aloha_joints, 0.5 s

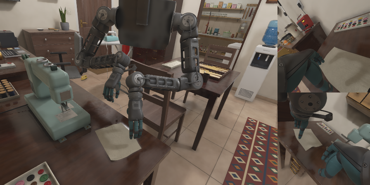R joints 12 30 -62 132 -12 -100 77, 340 -70 91, 1 4 -100, 97 -24 0, 30, tips 15 25 124, 21 70 125, 4 70 125, -12 70 122. L joints 23 19 -52 102 -5 -91 74, 502 80 49, 1 -2 -100, -92 -40 0, 78, tips 15 -1 125, 21 -94 126, 4 -94 125, -12 -95 122. Torso joints 371. Camera 998 200 512, -87 -18 -47, -24 97 8
[0.406, 0.330, -0.903, 1.783, -0.094, -1.584, 1.298, 0.81, 0.015, -0.001, 0.125, 0.021, -0.094, 0.126, 0.004, -0.094, 0.125, -0.012, -0.095, 0.122, 0.206, 0.531, -1.075, 2.308, -0.201, -1.747, 1.343, 0.31, 0.015, 0.025, 0.124, 0.021, 0.070, 0.125, 0.004, 0.070, 0.125, -0.012, 0.070, 0.122, 0.371]

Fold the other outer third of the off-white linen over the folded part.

[0.414, 0.598, -0.881, 1.893, 0.277, -1.236, 0.846, 0.59, 0.015, -0.010, 0.125, 0.021, -0.083, 0.126, 0.004, -0.084, 0.125, -0.012, -0.084, 0.122, 0.270, 0.430, -1.064, 2.141, -0.145, -1.695, 1.331, 0.34, 0.015, 0.023, 0.124, 0.021, 0.071, 0.125, 0.004, 0.071, 0.125, -0.012, 0.071, 0.122, 0.371]
